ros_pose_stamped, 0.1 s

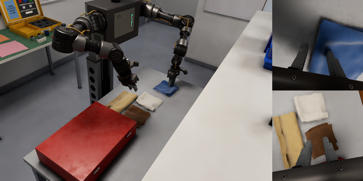R 459 -305 211, 15 41 -90, 99 2 17, 27. L 495 158 18, -1 -5 -100, -4 -100 5, 44. Base. Camera 1027 -1113 941, -45 66 -60, 80 60 7
right_pose: {position: {x: 0.4594, y: -0.3048, z: 0.2109}, orientation: {x: -0.671, y: -0.707, z: -0.204, w: 0.091}}
right_gripper: {position: 0.0267}
left_pose: {position: {x: 0.4948, y: 0.1580, z: 0.0177}, orientation: {x: 0.999, y: -0.020, z: -0.002, w: 0.026}}
left_gripper: {position: 0.0439}
base: {forward: 0.0000, left: 0.0000, turn_left: 0.000}

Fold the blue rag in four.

right_pose: {position: {x: 0.4594, y: -0.3050, z: 0.2108}, orientation: {x: -0.671, y: -0.707, z: -0.205, w: 0.090}}
left_pose: {position: {x: 0.4949, y: 0.1579, z: 0.0156}, orientation: {x: 0.999, y: -0.020, z: -0.002, w: 0.026}}
base: {forward: 0.0001, left: 0.0000, turn_left: 0.000}
